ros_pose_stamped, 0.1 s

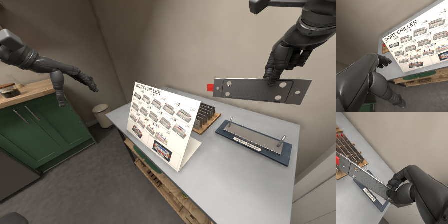R 598 -65 333, 0 0 -100, 100 0 0, 0, tips 15 41 124, 23 54 125, 6 53 125, -10 43 56, -22 41 51. L 368 505 326, 0 0 -100, -100 0 0, 96, tips 15 12 123, 21 -106 124, 4 -106 125, -13 -107 122, -28 -104 102. Base. Head 28 23. Camera 194 44 472, 70 43 -57, 45 -89 -11
right_pose: {position: {x: 0.5984, y: -0.0646, z: 0.3331}, orientation: {x: -0.707, y: -0.707, z: -0.001, w: 0.001}}
right_gripper: {position: 0.0000}
right_thumb: {thumb_x: 0.0153, thumb_y: 0.0410, thumb_z: 0.1236}
right_index: {index_x: 0.0230, index_y: 0.0539, index_z: 0.1253}
right_middle: {middle_x: 0.0064, middle_y: 0.0526, middle_z: 0.1249}
right_ring: {ring_x: -0.0099, ring_y: 0.0430, ring_z: 0.0559}
right_little: {little_x: -0.0218, little_y: 0.0414, little_z: 0.0508}
left_pose: {position: {x: 0.3677, y: 0.5046, z: 0.3258}, orientation: {x: -0.707, y: 0.707, z: 0.000, w: 0.000}}
left_gripper: {position: 0.0960}
left_thumb: {thumb_x: 0.0150, thumb_y: 0.0120, thumb_z: 0.1231}
left_index: {index_x: 0.0211, index_y: -0.1057, index_z: 0.1242}
left_middle: {middle_x: 0.0040, middle_y: -0.1062, middle_z: 0.1253}
left_ring: {ring_x: -0.0126, ring_y: -0.1069, ring_z: 0.1215}
left_little: {little_x: -0.0282, little_y: -0.1044, little_z: 0.1022}
base: {forward: 0.0000, left: 0.0000, turn_left: 0.000}
head: {pan: 0.483, tilt: 0.399}

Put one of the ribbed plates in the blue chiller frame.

right_pose: {position: {x: 0.5979, y: -0.0650, z: 0.3340}, orientation: {x: -0.707, y: -0.707, z: -0.002, w: 0.001}}
right_thumb: {thumb_x: 0.0204, thumb_y: 0.0811, thumb_z: 0.0985}
right_index: {index_x: 0.0188, index_y: 0.0316, index_z: 0.1139}
right_middle: {middle_x: 0.0041, middle_y: 0.0325, middle_z: 0.1119}
right_ring: {ring_x: -0.0100, ring_y: 0.0432, ring_z: 0.0558}
right_little: {little_x: -0.0211, little_y: 0.0406, little_z: 0.0515}
left_pose: {position: {x: 0.3671, y: 0.5043, z: 0.3263}, orientation: {x: -0.707, y: 0.707, z: 0.000, w: 0.000}}
base: {forward: -0.0151, left: -0.0467, turn_left: 0.001}
